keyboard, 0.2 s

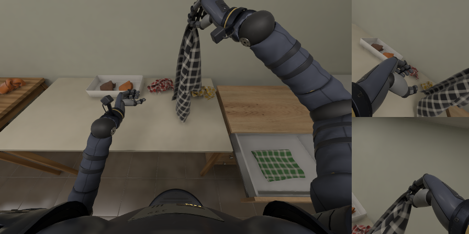R 59 123 521, -47 57 67, -34 -82 46, 0, tips 16 47 121, 20 59 126, 4 55 124, -13 52 122, -28 54 109. L -172 380 422, 71 32 63, 65 7 -76, 39, tips 15 -20 124, 21 -74 125, 4 -74 125, -13 -74 122, -28 -76 109. Base. Head 0 52. Camera 1469, 0 79 62, 100 0 0

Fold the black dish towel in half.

R> a6 r19 w4 i2 e1 j2 L> d3 r5 w3 q1 l3
